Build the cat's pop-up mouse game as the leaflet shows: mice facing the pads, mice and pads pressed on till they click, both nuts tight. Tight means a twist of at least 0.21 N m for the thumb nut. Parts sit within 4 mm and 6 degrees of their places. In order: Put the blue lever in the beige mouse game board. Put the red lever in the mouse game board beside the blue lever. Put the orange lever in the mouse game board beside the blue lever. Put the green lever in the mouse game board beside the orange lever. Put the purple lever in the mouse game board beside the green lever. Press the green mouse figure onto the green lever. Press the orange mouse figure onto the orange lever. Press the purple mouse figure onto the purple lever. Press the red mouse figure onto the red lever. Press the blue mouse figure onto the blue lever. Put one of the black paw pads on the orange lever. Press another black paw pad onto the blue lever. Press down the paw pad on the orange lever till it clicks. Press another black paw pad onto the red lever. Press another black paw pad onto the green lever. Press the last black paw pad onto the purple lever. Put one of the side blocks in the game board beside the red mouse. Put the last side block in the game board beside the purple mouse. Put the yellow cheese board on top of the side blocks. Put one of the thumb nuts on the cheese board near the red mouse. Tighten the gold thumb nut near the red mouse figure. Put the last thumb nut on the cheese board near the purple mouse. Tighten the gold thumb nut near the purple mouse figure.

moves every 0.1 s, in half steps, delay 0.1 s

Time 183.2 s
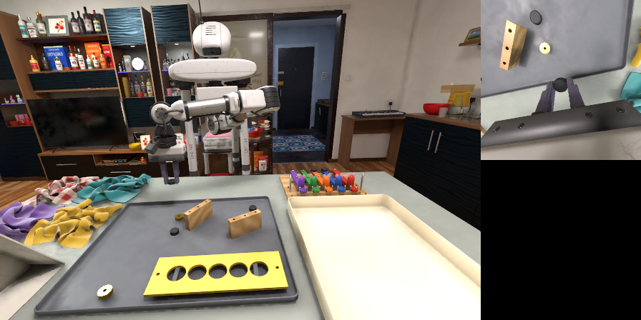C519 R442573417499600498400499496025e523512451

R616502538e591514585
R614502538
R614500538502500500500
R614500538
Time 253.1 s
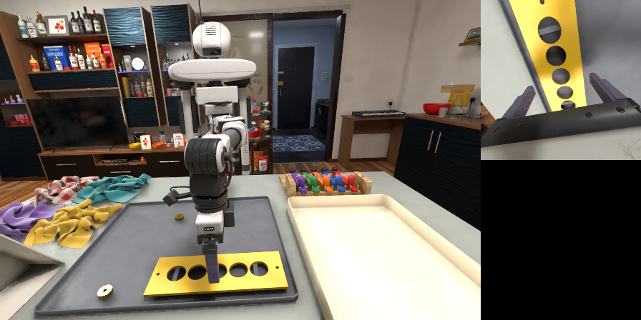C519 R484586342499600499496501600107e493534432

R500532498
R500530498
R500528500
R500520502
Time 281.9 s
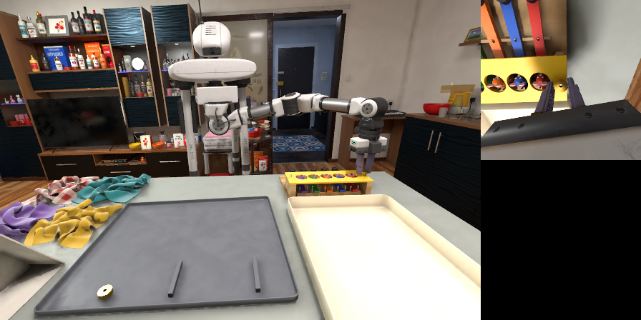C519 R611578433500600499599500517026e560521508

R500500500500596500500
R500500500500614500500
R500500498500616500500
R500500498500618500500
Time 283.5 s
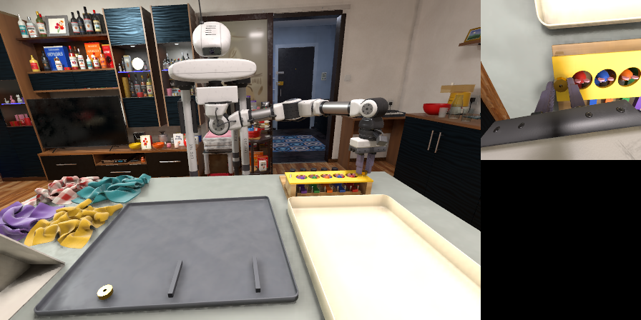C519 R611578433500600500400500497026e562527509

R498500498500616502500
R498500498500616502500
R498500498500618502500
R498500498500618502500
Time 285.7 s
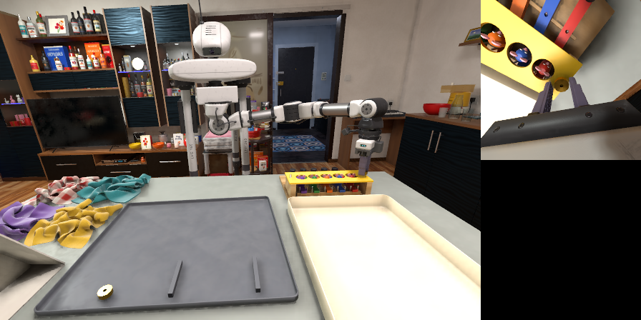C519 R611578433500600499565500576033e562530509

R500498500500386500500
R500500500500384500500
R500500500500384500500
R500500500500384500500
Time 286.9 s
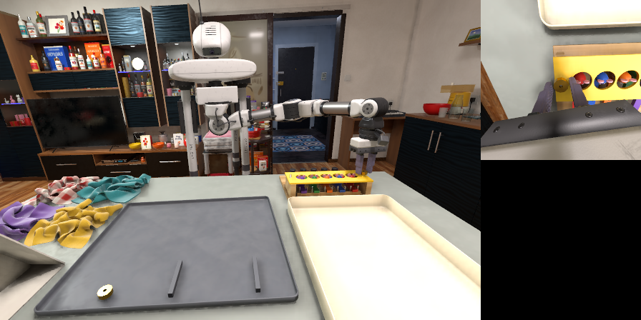C519 R611578433500600499404499472033e562528508

R500500500500384500500
R500500500500382500500
R500500500500382500500
R500500502500384500500
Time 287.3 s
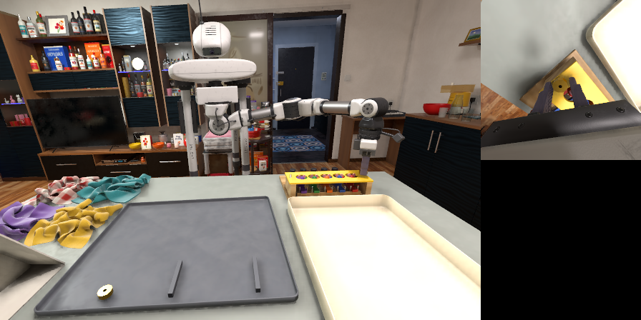C519 R611578433500600499460499408033e561526509

R500500500502384500500
R500500500502384500500
R500500500500384498500
R500498502500384498500
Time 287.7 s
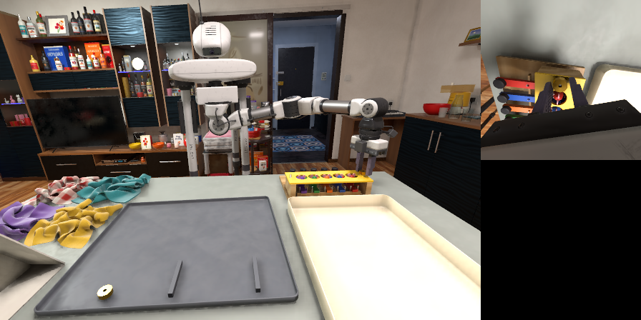C519 R611578433500600499544499410033e561525508

R500500502500384500500
R500500500500382500500
R500500500500382500500
R500500500500392500467
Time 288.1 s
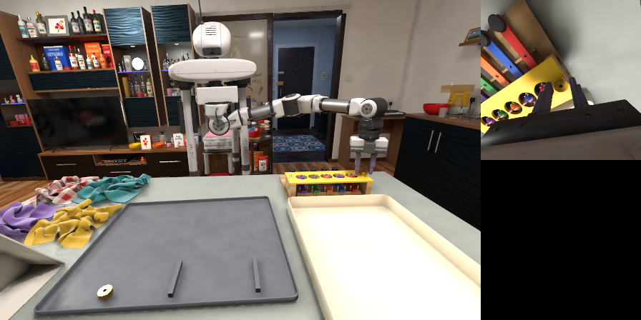C519 R611578433501600499597499476033e561522509

R500500500500432500500
hold
hold
hold
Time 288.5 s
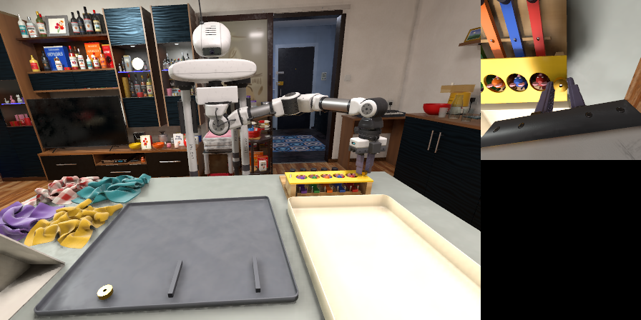C519 R611578433501600499599499517026e560521509

R500500500500500500500
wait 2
R500500500500548500500
R500500500500596500500
R500500498500616502500
R500500498500616502500
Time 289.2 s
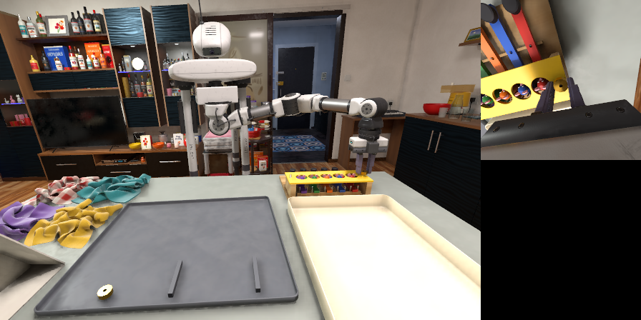C519 R611578433501600499598499483026e561522509

R500500498500616500500
R500500498500618500500
R500500498500618500500
R500500498500616500500
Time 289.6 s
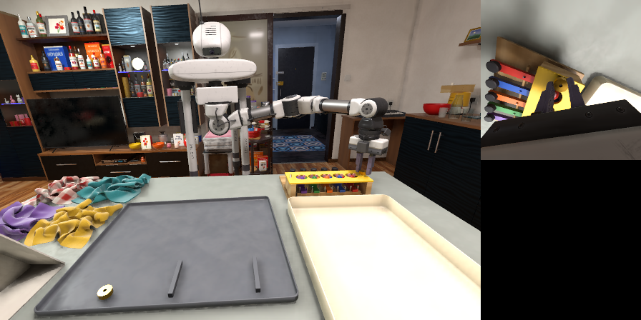C519 R611578433500600499550499413026e561524509

R500500498500616502500
R500500498500616502500
R500500498500618500500
R500500498498618500500
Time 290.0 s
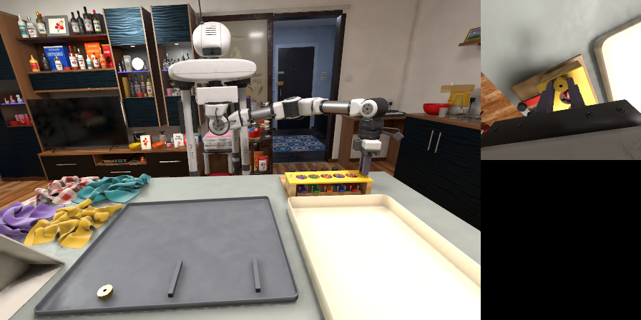C519 R611578433500600500467500406026e561526509

R500500498498616500500
R500500498498616500500
R498500498500618502500
R498500498500618502500
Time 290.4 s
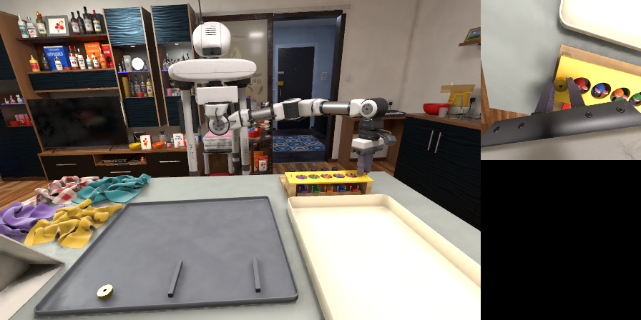C519 R611578433500600500406500465026e562527509

R498500498498616502500
R498500498498616502500
R498500498500618502500
R498500498500618502500
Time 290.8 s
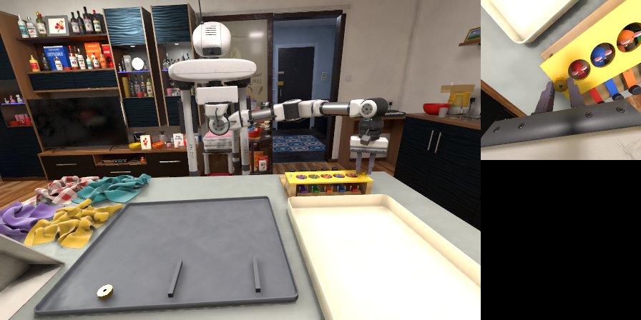C519 R611578433500600500413501549026e562528509

R498500498500616502500
R498500498500616502500
R498500498500618502500
R500500498500618500500
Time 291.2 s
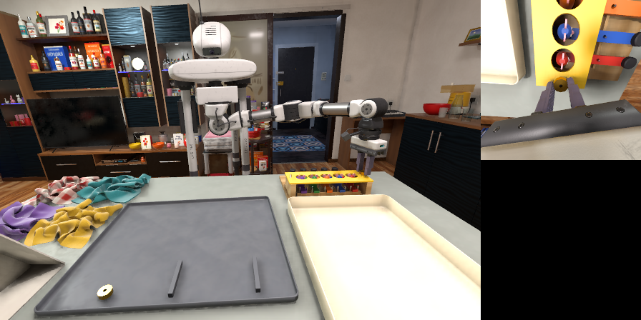C519 R611578433501600499481501598026e562529509

R500500498500616500500
R500500498500608500500
R498500498500568500500
R498500498500526500500
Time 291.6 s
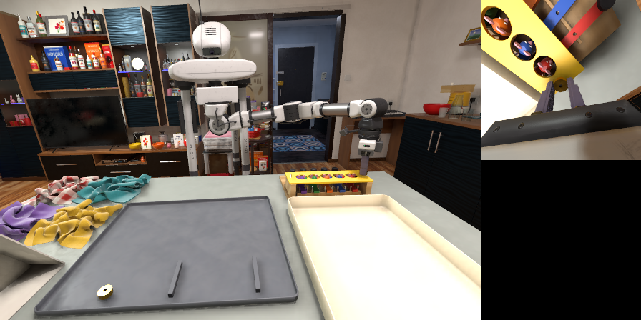C519 R611578433501600499561500579026e562530509

hold
hold
R500500498500500500515
R500500498500500500507
R500500498500498500500
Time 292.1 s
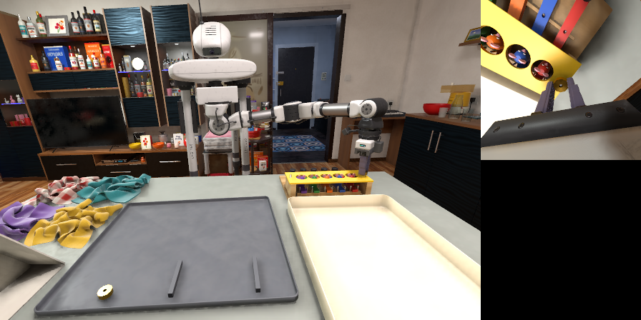C519 R611578433501600499571500571026e562530509

hold
R500500500500490500500
R500498502500452500500
R500498502500408500500
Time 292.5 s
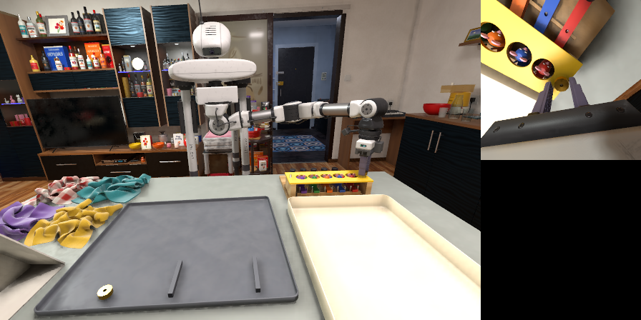C519 R611578433500600499565500576033e562530509

R500498500500388500500
R500500500500384500500
R500500500500382500500
R500500500500382500500
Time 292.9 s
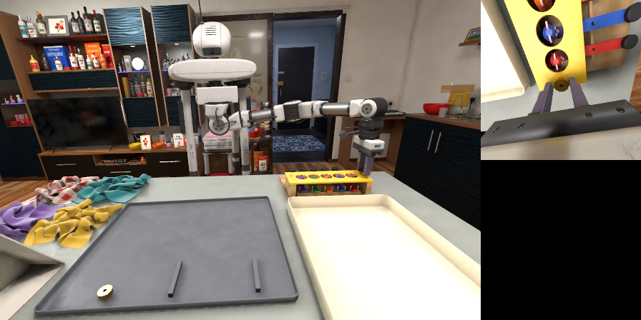C519 R611578433500600499488501599033e562529509

R500500500500384500500
R500500500500384500500e500502500
R500500500500384500500
R500500498500384500500
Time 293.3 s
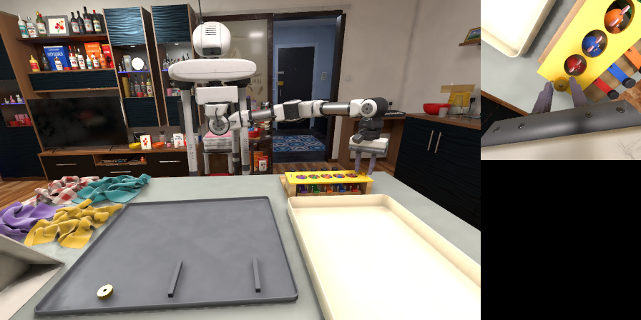C519 R611578433500600500416500555033e562528509

R500500498500384500500
R500500500500384500500
R500500500500384500500
R500500500500384500500
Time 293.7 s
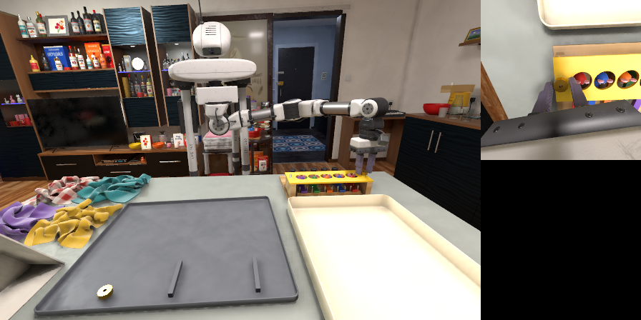C519 R611578433500600500404500472033e562528508

R500500500500384500500
R500500500500382500500
R500500502500382500500
R500500502500384498500
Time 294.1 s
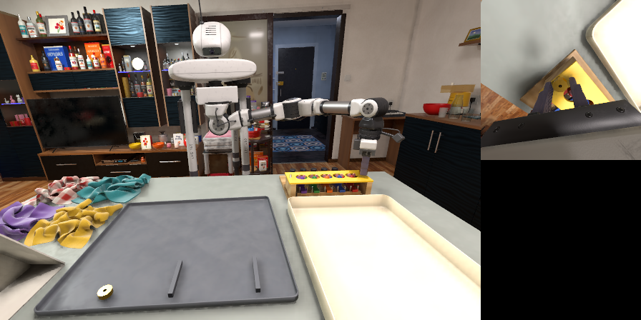C519 R611578433500600499460499408033e561526508

R500500500500384500500
R500500500500384500500
R500500500502384500500
R500498500502384500500
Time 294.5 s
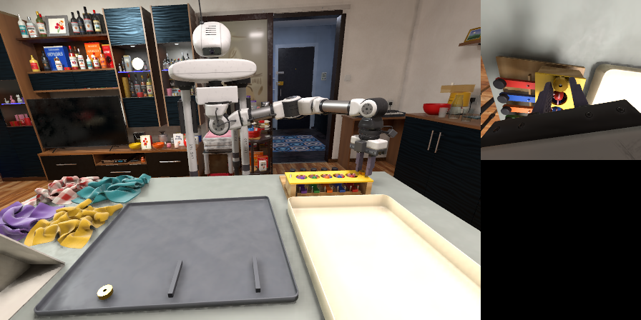C519 R611578433500600499544499410033e561525509

R500500500500382500500
R500500500500382500500
R500500500500384500500
R500500500500392500467
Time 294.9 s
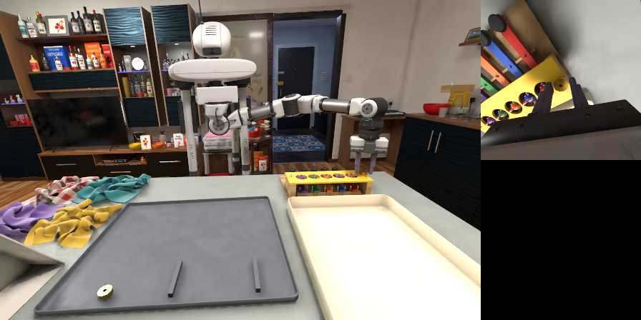C519 R611578433500600499597500476033e561522509

R500500500500432500500
R500500500500476500500
R500500500500496500500
hold
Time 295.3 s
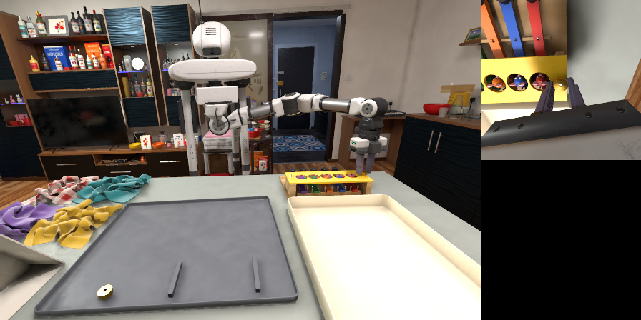C519 R611578433500600499599500517026e560521508

hold
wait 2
R500500500500548500500
R500500500500598500500
R500500500500616500500
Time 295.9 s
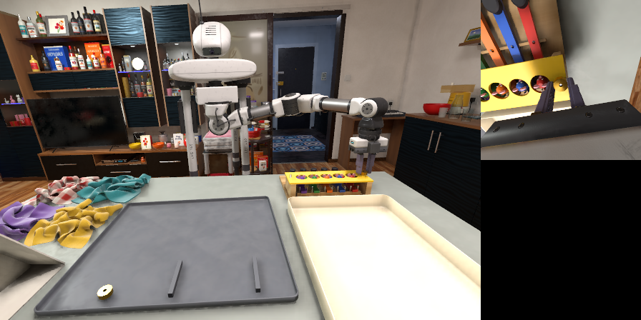C519 R611578433500600499600500493026e560521508

R500500500500616500500
R500500500500616500500
R500500500500616500500
R500500500500616500500
